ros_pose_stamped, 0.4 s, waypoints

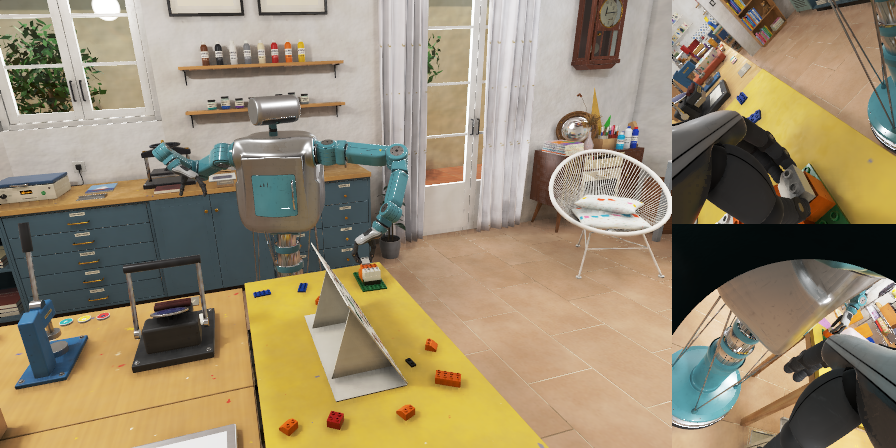R 102 -398 290, 1 0 -100, 0 100 0, 96, tips 15 -12 123, 21 106 124, 4 106 125. L 335 409 66, 0 -1 -100, -29 96 -1, 27, tips 15 -25 124, 21 -66 125, 4 -67 125. Base. Camera 1879 526 756, -94 -14 -33, -13 99 -5
right_pose: {position: {x: 0.1024, y: -0.3983, z: 0.2903}, orientation: {x: 0.000, y: 1.000, z: 0.000, w: 0.003}}
right_gripper: {position: 0.0960}
right_thumb: {thumb_x: 0.0151, thumb_y: -0.0120, thumb_z: 0.1231}
right_index: {index_x: 0.0212, index_y: 0.1057, index_z: 0.1242}
right_middle: {middle_x: 0.0041, middle_y: 0.1062, middle_z: 0.1253}
left_pose: {position: {x: 0.3348, y: 0.4087, z: 0.0665}, orientation: {x: -0.144, y: 0.990, z: -0.004, w: 0.002}}
left_gripper: {position: 0.0267}
left_thumb: {thumb_x: 0.0146, thumb_y: -0.0249, thumb_z: 0.1244}
left_index: {index_x: 0.0214, index_y: -0.0663, index_z: 0.1255}
left_middle: {middle_x: 0.0044, middle_y: -0.0668, middle_z: 0.1251}
base: {forward: 0.0000, left: 0.0000, turn_left: 0.000}

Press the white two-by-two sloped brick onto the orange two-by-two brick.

right_pose: {position: {x: 0.1023, y: -0.3984, z: 0.2905}, orientation: {x: 0.000, y: 1.000, z: 0.000, w: 0.003}}
right_thumb: {thumb_x: 0.0150, thumb_y: -0.0119, thumb_z: 0.1231}
right_index: {index_x: 0.0212, index_y: 0.1056, index_z: 0.1243}
left_pose: {position: {x: 0.3345, y: 0.4068, z: 0.0644}, orientation: {x: -0.159, y: 0.987, z: -0.002, w: 0.001}}
left_gripper: {position: 0.0120}
left_thumb: {thumb_x: 0.0159, thumb_y: -0.0400, thumb_z: 0.1207}
left_index: {index_x: 0.0207, index_y: -0.0579, index_z: 0.1231}
left_middle: {middle_x: 0.0046, middle_y: -0.0613, middle_z: 0.1233}
base: {forward: -0.0001, left: 0.0001, turn_left: 0.000}
